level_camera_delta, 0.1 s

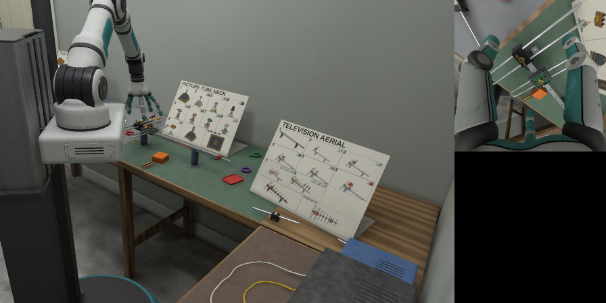R -362 518 1558, 10 99 -6, 82 -12 -56, 158, tips 0 -86 148, 84 -27 148, 52 72 147, -52 72 147, -85 -28 148. Base. Camera 676, 3 40 92, 100 -7 0

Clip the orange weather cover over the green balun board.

Rt500497499i501500499m501501499r499501499l499500499 B500500500
